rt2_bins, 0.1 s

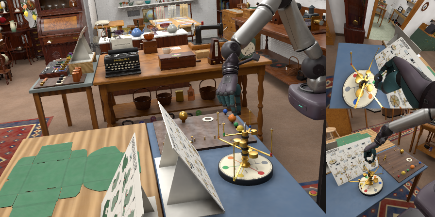R 483 271 249, -19 13 -97, 56 83 0, 12, tips 15 28 125, 15 66 126, 6 43 67, -10 41 60, -21 40 54. Base. Camera 773 1422 736, -1 -93 -36, -99 5 -9

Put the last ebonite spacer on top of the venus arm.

0 126 130 126 128 128 129 255 128 128 128 128 128 128 128 128 128 128 128 128 128 128 128 128 128 128
